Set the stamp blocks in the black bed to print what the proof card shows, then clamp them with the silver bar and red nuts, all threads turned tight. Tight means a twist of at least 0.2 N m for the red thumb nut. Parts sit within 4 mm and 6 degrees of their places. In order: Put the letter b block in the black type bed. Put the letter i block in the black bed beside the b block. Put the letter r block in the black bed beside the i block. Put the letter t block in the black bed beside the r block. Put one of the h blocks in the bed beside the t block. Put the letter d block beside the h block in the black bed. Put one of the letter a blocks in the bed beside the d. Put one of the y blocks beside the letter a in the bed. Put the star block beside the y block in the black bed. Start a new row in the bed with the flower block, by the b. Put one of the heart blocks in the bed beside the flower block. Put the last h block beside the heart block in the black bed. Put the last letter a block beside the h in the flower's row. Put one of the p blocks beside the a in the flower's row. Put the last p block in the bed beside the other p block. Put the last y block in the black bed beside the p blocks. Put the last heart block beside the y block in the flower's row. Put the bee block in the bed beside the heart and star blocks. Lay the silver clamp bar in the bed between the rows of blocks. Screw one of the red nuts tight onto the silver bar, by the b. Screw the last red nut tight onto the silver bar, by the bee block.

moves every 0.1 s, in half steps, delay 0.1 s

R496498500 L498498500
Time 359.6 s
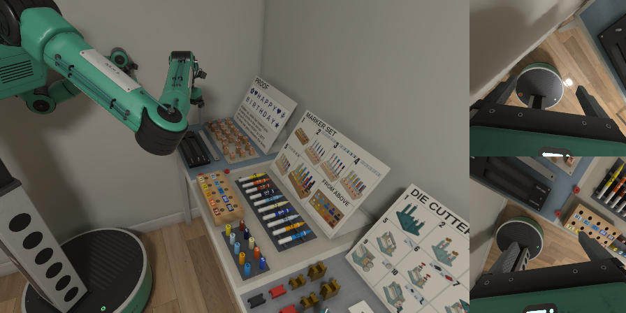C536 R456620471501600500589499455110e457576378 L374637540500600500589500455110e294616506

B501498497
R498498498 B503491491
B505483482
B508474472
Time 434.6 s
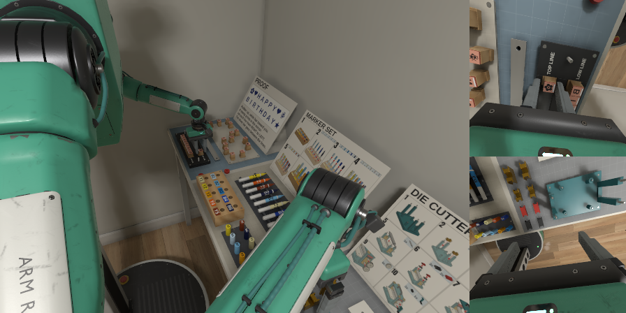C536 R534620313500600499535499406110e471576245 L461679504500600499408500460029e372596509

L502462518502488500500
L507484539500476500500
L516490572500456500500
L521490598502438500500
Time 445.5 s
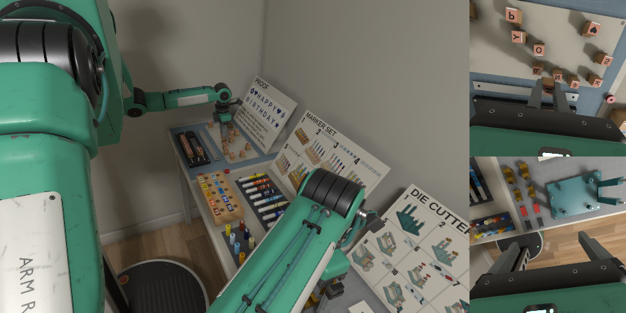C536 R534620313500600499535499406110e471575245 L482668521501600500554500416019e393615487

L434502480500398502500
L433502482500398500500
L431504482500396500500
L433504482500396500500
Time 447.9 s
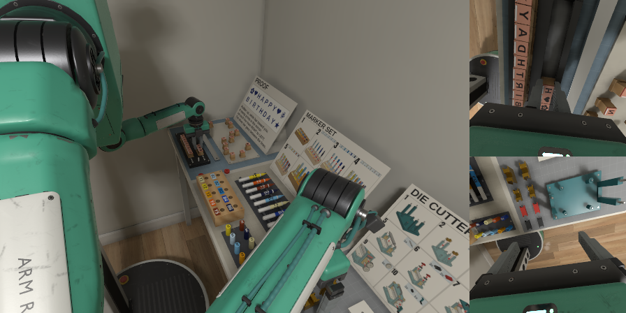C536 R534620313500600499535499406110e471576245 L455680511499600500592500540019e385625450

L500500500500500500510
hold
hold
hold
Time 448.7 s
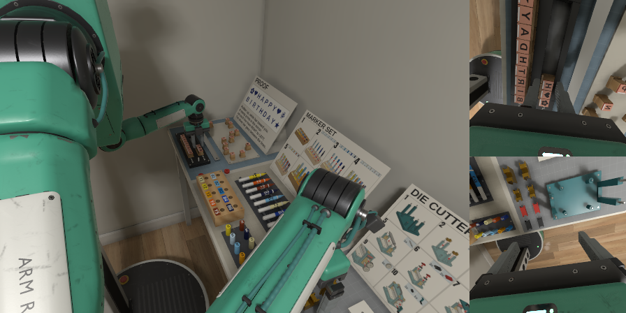C536 R534620313500600499535499406110e471576245 L456674511500600501592500540029e385624451

L523488556498502500500
L538492588
L549492607500502502500
L550492611e564478594
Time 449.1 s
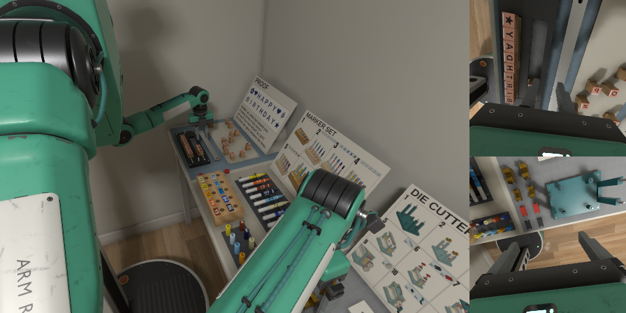C536 R534620313500600499535499406110e471576245 L461671523500600500592500539032e393624461

L548492611502502500500
L546494611502502498500
L548498611500502498500
L550502611
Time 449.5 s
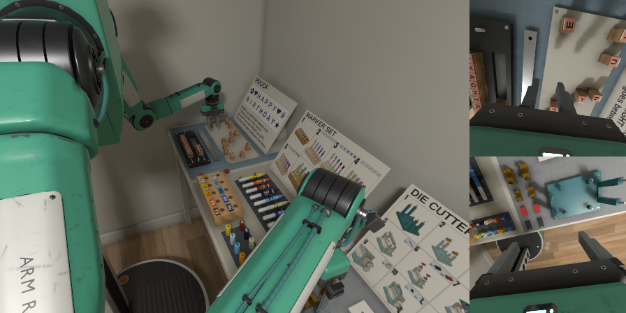C536 R534620313500600499535499406110e471576245 L474670550499600500593501537032e412615486

L549504607502502500500
L543504600
L538504592502502498500
L530504569
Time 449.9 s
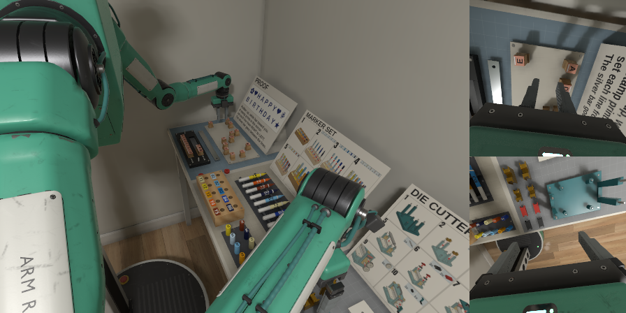C536 R534620313500600499535499406110e471575245 L485672573499600499593501536032e430598504

L518504546
L508500523
hold
L498498498
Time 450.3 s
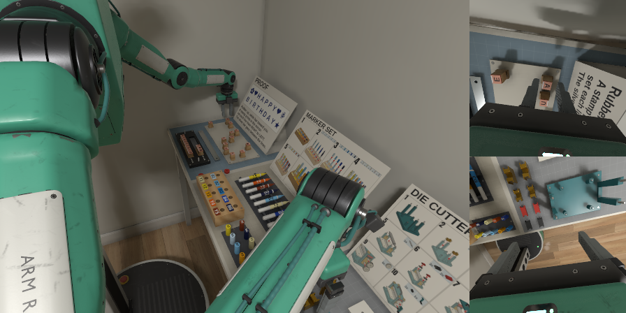C536 R534620313500600499535499406110e471575245 L489673581500600499594501535032e437588510

hold
hold
hold
L498498496
hold
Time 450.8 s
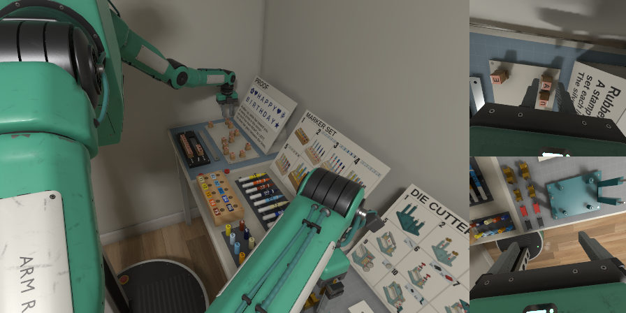C536 R534620313500600499535499406110e471575245 L489673581500600500594500535032e437588510

hold
L498498496
L501504488
L502510482500502500500
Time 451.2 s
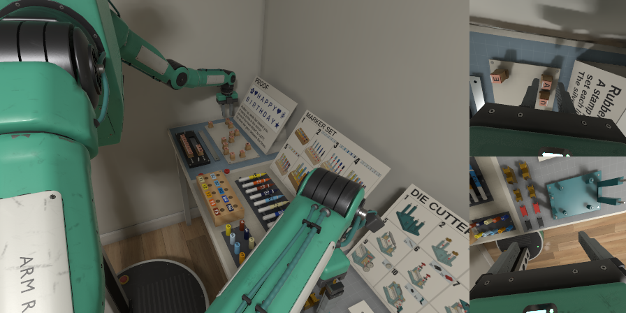C536 R534620313500600499535499406110e471575245 L489673581500600500594500535032e437589509

L501522488
L500532496
L498526500
L496512500
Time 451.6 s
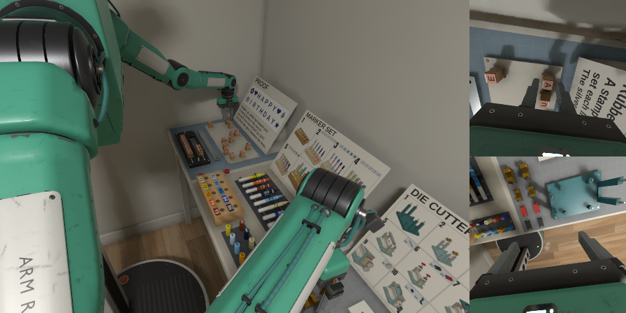C536 R534620313500600499535499406110e471575245 L490678578500600500594500534032e439588509

hold
L496498498502500500468
hold
hold
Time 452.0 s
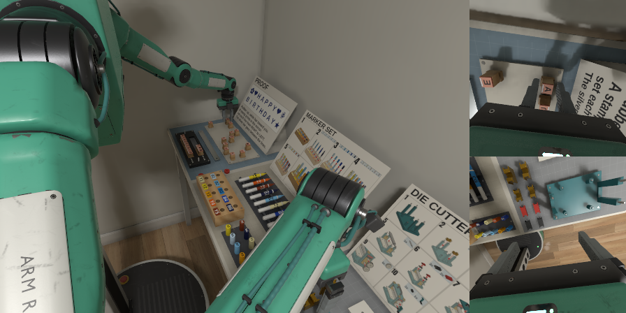C536 R534620313500600499535499406110e471575245 L490680579500600500594500534019e440587510

hold
L498494498
L498480498
L498464496
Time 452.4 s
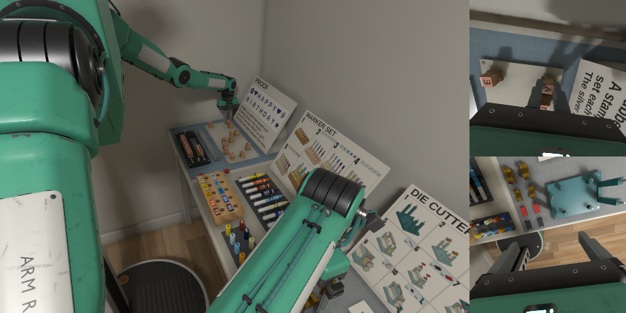C536 R534620313500600499535499406110e471575245 L490679579500600500594500534019e439587509

L498454496
L497452494
L490466481
L479486462498500500500
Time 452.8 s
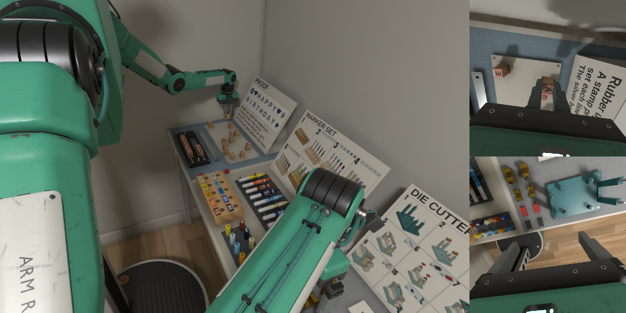C536 R534620313500600499535499406110e471575245 L489670578500600501594500535019e434593506

L462494434
L446494409498498500500
L441496398
L441498398498498500500
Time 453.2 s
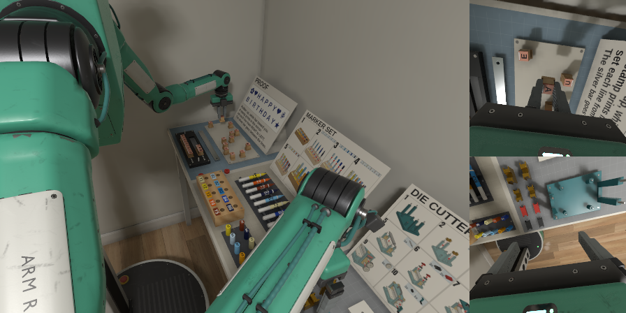C536 R534620313500600499535499406110e471575245 L480668563500600500593500536019e421608495

L441500400
L441502400500496500500
L440504402
L441506400498498502500
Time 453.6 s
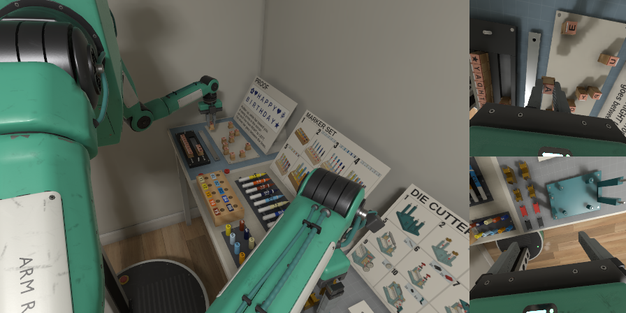C536 R534620313500600499535499406110e471576245 L468668541500600501593499538019e403619477

L441508400e432518426
L442510406498498500500e432512428
L456508430
L472506453498498500500
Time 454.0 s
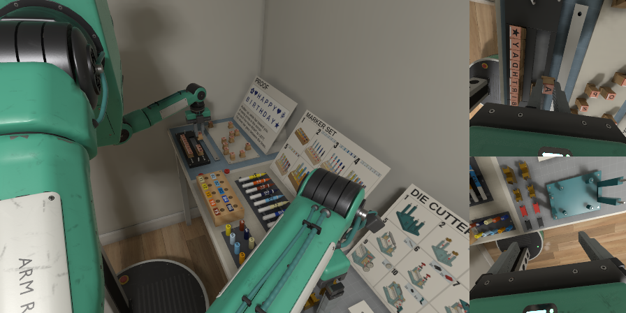C536 R534620313500600499535499406110e471576245 L455669521500600500592500539019e388624460

L486504479
L494502495
hold
hold
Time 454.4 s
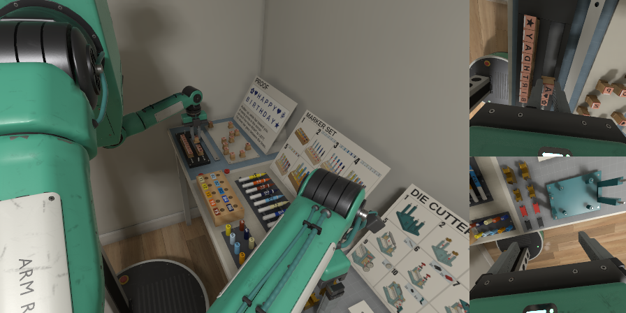C536 R534620313500600499535499406110e471576245 L453670516500600500592500540019e384624455

hold
hold
L498500502
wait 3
L498522502
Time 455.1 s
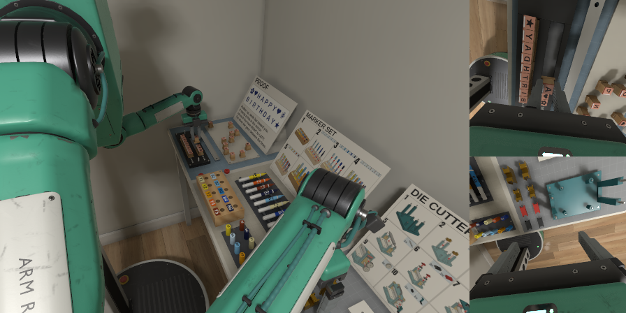C536 R534620313500600499535499406110e471576245 L453670516500600500592500540019e384624455

L498544502
L498542502
L498530502
L498520500
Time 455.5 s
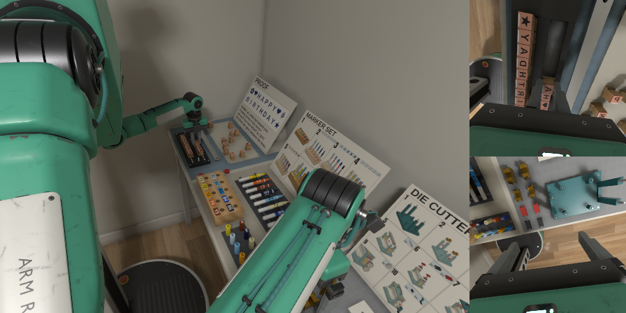C536 R534620313500600499535499406110e471576245 L453679517500600500592500540019e384624454

L498512500
L500504498
L502502496
L500502496
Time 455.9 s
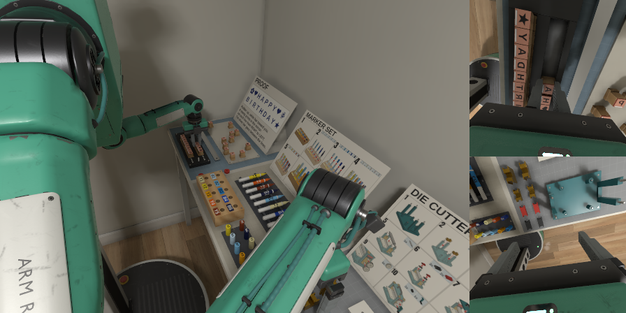C536 R534620313500600499535499406110e471576245 L453680516500600500592500540019e384624454

hold
hold
L500502496
L501502494
hold
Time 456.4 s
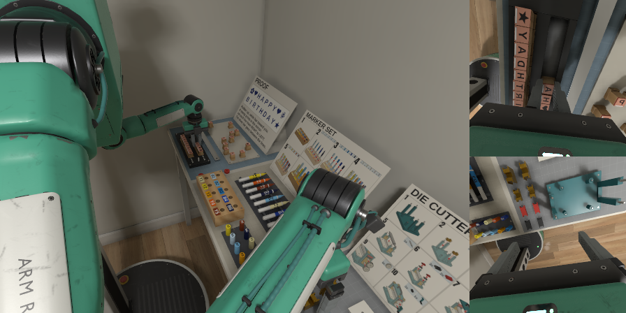C536 R534620313500600499535499406110e471576245 L453680516499600500592500540019e385624453

hold
L500502498500500500510
hold
hold
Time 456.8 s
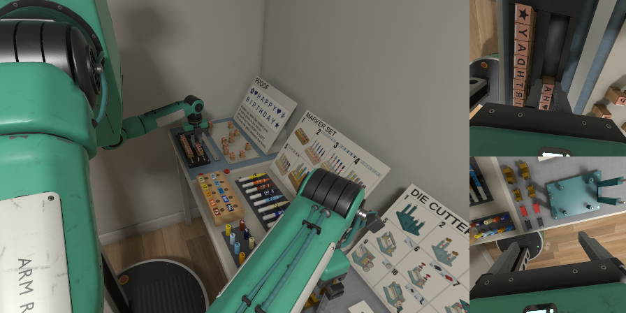C536 R534620313500600499535499406110e471576245 L454680515499600501592500539029e385624453

hold
L496494502
L496468502
L500446502500502500503
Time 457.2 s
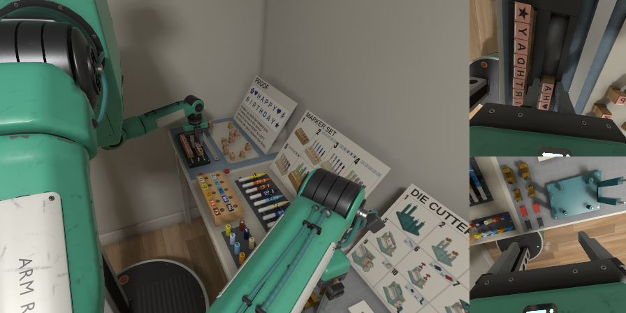C536 R534620313500600499535499406110e471576245 L453679515499600500592501539029e385624453

L510458505500518500500
L525480510498538500500
L548490520498568500500
L566490528500594500500
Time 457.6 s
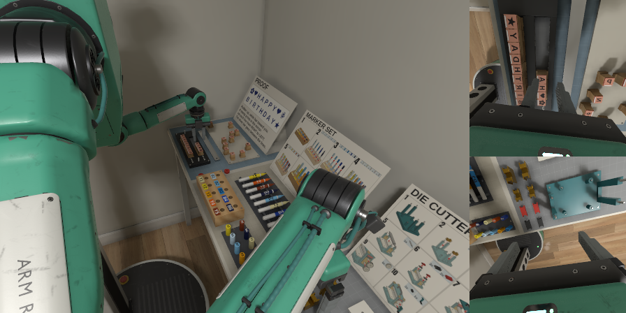C536 R534620312500600499535499406110e471576245 L460671518500600500599500510032e385623462

L571494532500606500500
L571500532498606500500
L574504531498606500500
L570508528500602498500
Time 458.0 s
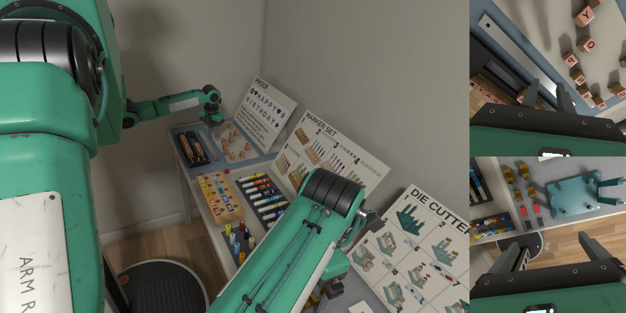C536 R534620313500600499535499406110e471576245 L477671525499600500576501435032e393616485

L552508523500578498500
L535506515498552500500
L515502507500526500500
hold
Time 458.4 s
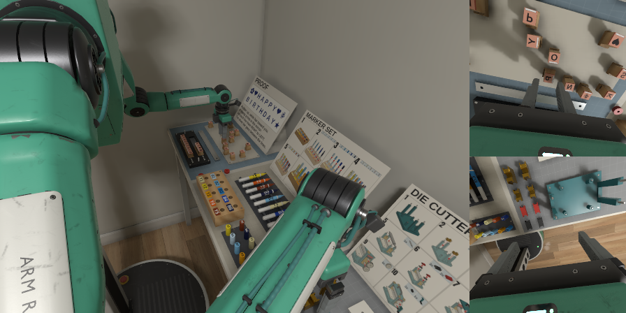C536 R534620313500600499535499406110e471576245 L485673529499600500542501409032e399612494

L498498500500500498500
hold
L498504500
L498524498
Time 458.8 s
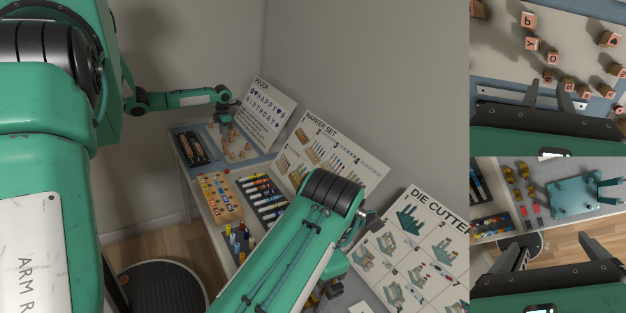C536 R534620313500600499535499406110e471576245 L485673529500600500541500409032e399612494

L498542496
L498534498
L498516500
L498504500
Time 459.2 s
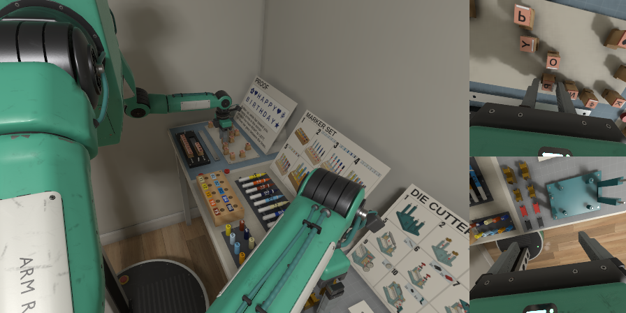C536 R534620313500600499535499406110e471576245 L485680528500600500541500409032e400613492

L498500500500500500468
L498500500
hold
hold
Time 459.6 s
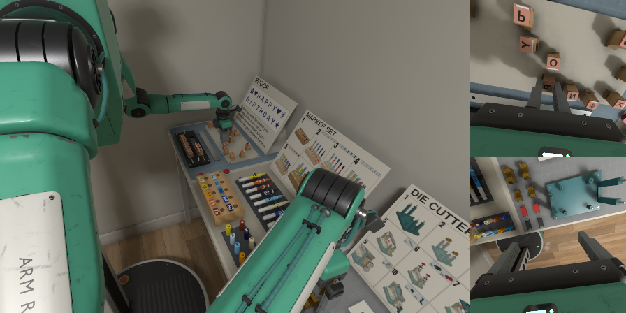C536 R534620313500600499535499406110e471576245 L485680528500600500541500409019e400613492

L498496500
L498482498
L498466500
L498454500
L494452499500502500500
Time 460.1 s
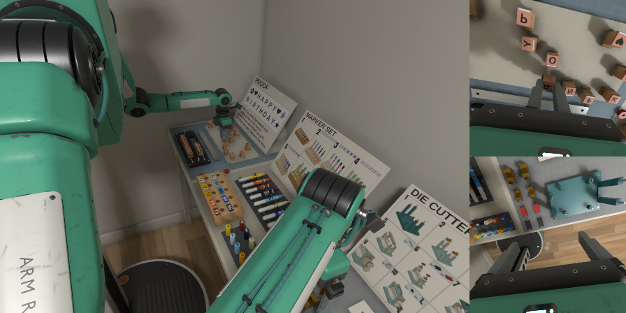C536 R534620313500600499535499406110e471576245 L486674528500600500542500409019e399612493

L486468499500514500500
L474486496498530500500
L457494490498554500500
L441494489500576500500
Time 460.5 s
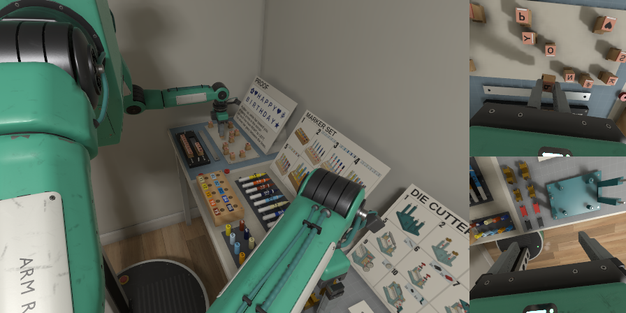C536 R534620313500600499535499406110e471576245 L480669527500600500519500402019e391609497

L433494486498586500500
L431496484498586500500
L433500486498586500500
L433504486498586500500
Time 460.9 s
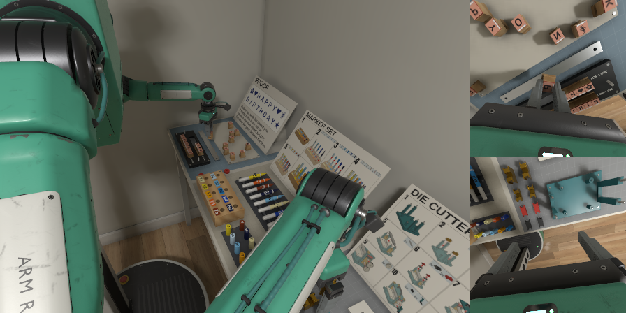C536 R534620313500600499535499406110e471576245 L467668525500600501462501408019e379603504

L433506486498586500500
L435508486498584500500
L449506489498564500500
L466504493500540500500e479476512
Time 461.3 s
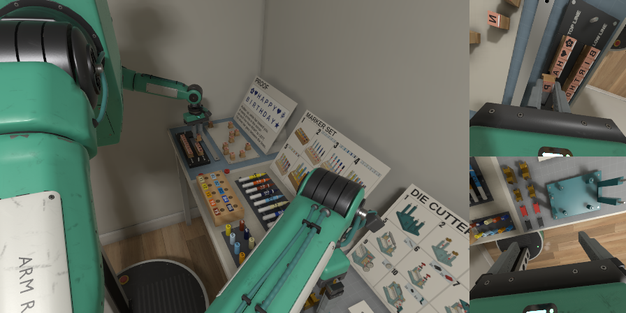C536 R534620313500600499535499406110e471576245 L454670522500600500414500449019e366590513

L484502497500520500500
hold
hold
L504502504
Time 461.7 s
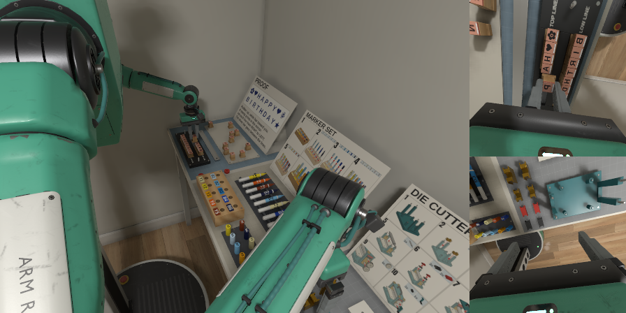C536 R534620313500600499535499406110e471576245 L451670521500600500408500461019e363586515

L507508507500500500500
L506522505
L500536500
L500534498
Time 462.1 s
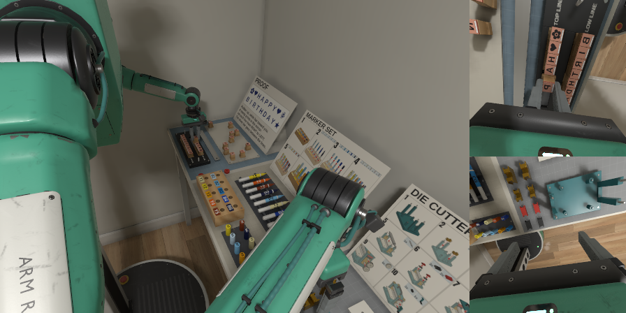C536 R534620313500600499535499406110e471576245 L452674522500600499408500461019e364588514

L498526500
L498518500
L500512500
L500506498
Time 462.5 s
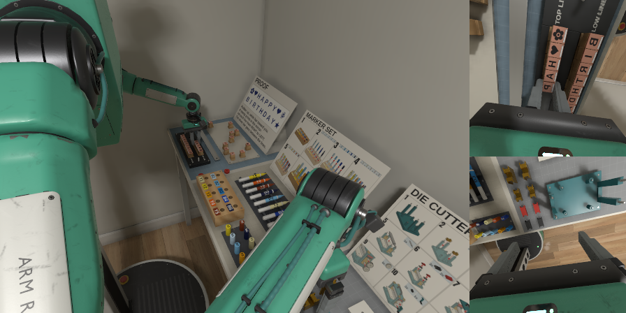C536 R534620313500600499535499406110e471576245 L452680522500600500408500461019e366591512

L502506496
L503506494
hold
hold
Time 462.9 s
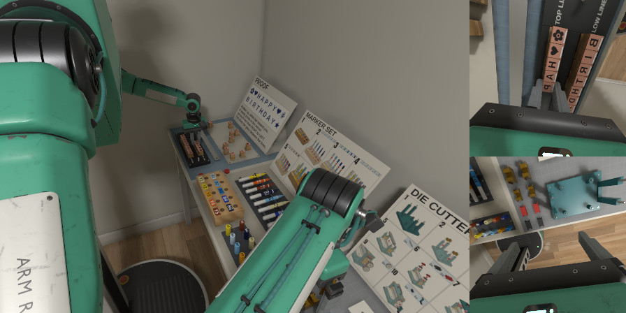C536 R534620313500600499535499406110e471576245 L452680522499600500408500461019e366591512

hold
L500492496
L500474496
L500454496
L500446496
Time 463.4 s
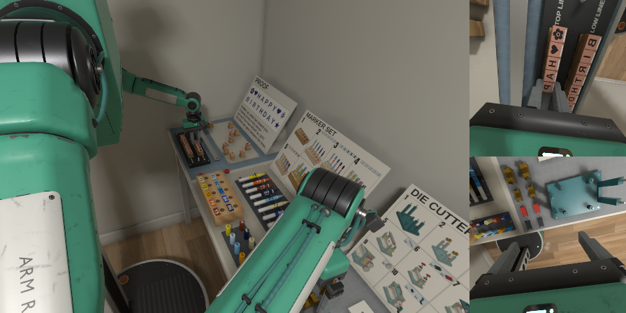C536 R534620313500600499535499406110e471576245 L453676522499600500408499461019e365589514

L498464496
hold
hold
hold
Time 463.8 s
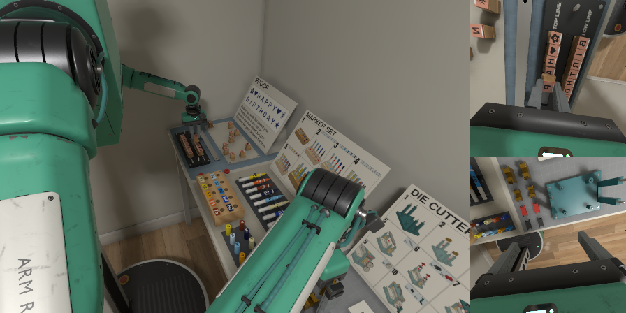C536 R534620313500600499534499406110e471576245 L453670521500600500408500461019e364587515

hold
L497500506
L495504508
L495520506
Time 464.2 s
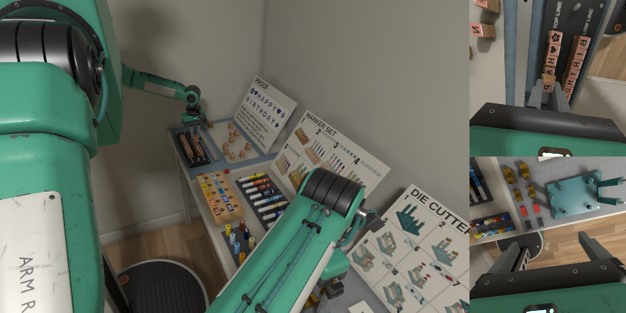C536 R534620313500600499535499406110e471576245 L453671522500600500408500461019e364587515

L498534502
L498540498e508526481
L498540498
L500520500
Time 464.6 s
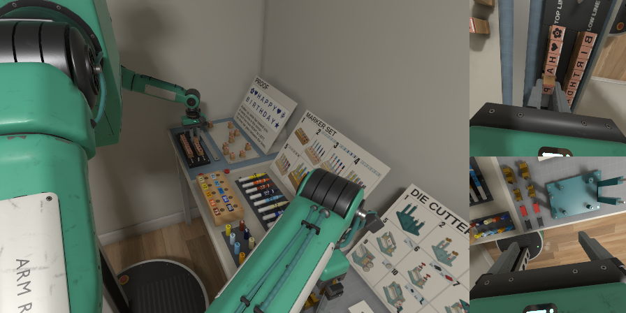C536 R534620313500600499535499406110e471576245 L452676523500600500408500461019e365590513

L498512498
L500514496
L503512494
hold
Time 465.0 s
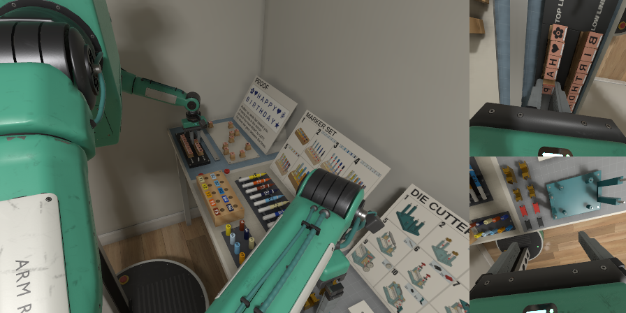C536 R534620313500600499535499406110e471576245 L452679522499600500408500460019e366591512

hold
hold
hold
L505498492
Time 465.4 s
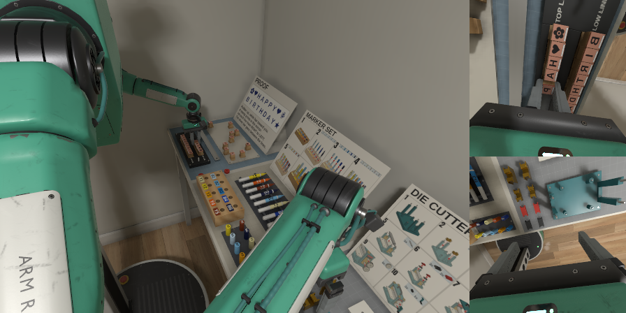C536 R534620313500600499535499406110e471576245 L452680522499600500408499461019e366592512

L507498491
hold
L505498490
hold
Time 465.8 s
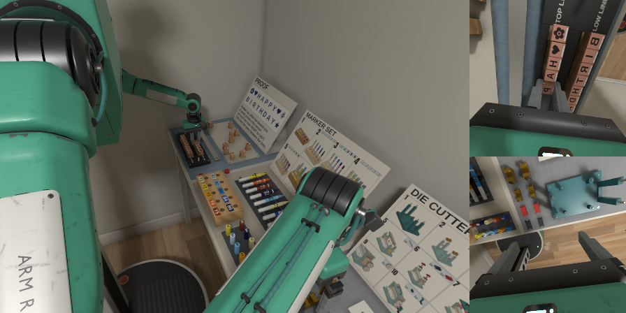C536 R534620313500600499535499406110e471576245 L452680522499600501408499461019e367592512

hold
hold
L505498490498500496510
hold
